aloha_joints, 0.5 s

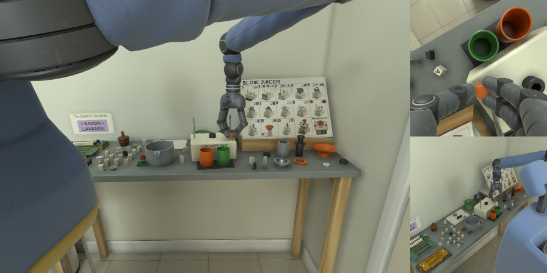R joints 107 46 -117 99 -74 11 71, 783 -341 124, -2 2 -100, 33 94 1, 8, tips 0 -15 176, 15 14 178, -15 16 177. Torso joints 725. Base. Camera -116 -451 426, 91 24 -33, 24 -97 -4
[1.873, 0.800, -2.048, 1.722, -1.285, 0.192, 1.233, 0.05, 0.000, -0.015, 0.176, 0.015, 0.014, 0.178, -0.015, 0.016, 0.177, 0.725, 0.000, 0.000, 0.000]

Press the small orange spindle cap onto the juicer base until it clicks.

[1.862, 0.799, -2.058, 1.721, -1.267, 0.181, 1.234, 0.00, 0.000, -0.002, 0.171, 0.015, 0.005, 0.174, -0.015, 0.006, 0.173, 0.726, 0.000, 0.000, 0.000]
